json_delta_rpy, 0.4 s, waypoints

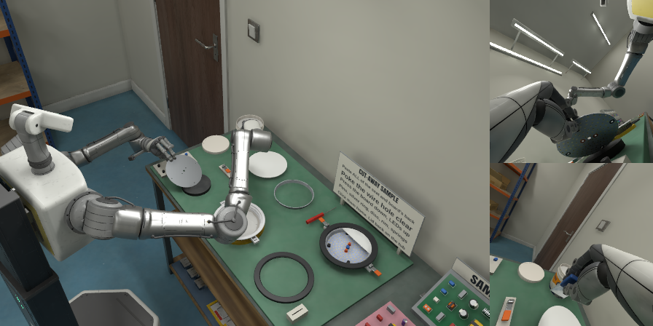R 789 -163 209, 24 37 -90, 57 69 44, 3, tips 17 41 134, 26 59 135, 7 60 135, -11 46 60. L 582 71 99, 8 -95 -29, -3 29 -96, 0, tips 17 -40 133, 25 -52 135, 7 -52 134, -11 -47 60. Base. Camera -311 -1176 1402, 55 51 -66, 68 -73 0

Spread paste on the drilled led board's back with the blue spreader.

{"right": {"position": {"x": 97.3, "y": 79.8, "z": 9.5}, "rotation": {"roll": 0.5, "pitch": -1.0, "yaw": -13.0}, "grip": 0.00, "thumb": {"thumb_x": 0.0, "thumb_y": 46.0, "thumb_z": -28.0}, "index": {"index_x": -7.2, "index_y": -26.3, "index_z": -14.5}, "middle": {"middle_x": -1.9, "middle_y": -19.3, "middle_z": -10.5}, "ring": {"ring_x": 0.0, "ring_y": -0.2, "ring_z": 0.2}}, "left": {"position": {"x": -0.1, "y": 0.3, "z": 0.1}, "thumb": {"thumb_x": -2.0, "thumb_y": -45.1, "thumb_z": -27.0}, "index": {"index_x": -7.6, "index_y": 23.9, "index_z": -13.9}, "middle": {"middle_x": -2.2, "middle_y": 18.1, "middle_z": -12.1}, "ring": {"ring_x": 0.0, "ring_y": -0.1, "ring_z": 0.0}}}
